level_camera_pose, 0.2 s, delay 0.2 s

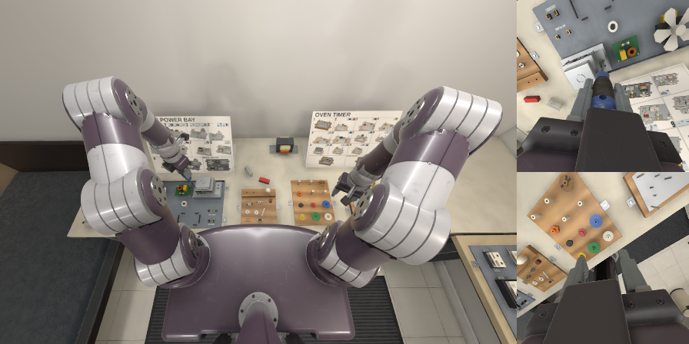R 326 697 280, 0 100 1, 89 0 -46, 52. L -307 695 383, 0 100 -1, -86 0 52, 33. Base. Camera 906, 0 87 49, 100 0 0
R582674320500600501589500454052 L423674346500600499414500552033 B500500500

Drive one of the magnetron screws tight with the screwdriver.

R582674320500600500589500454052 L423675346500600500482500598000
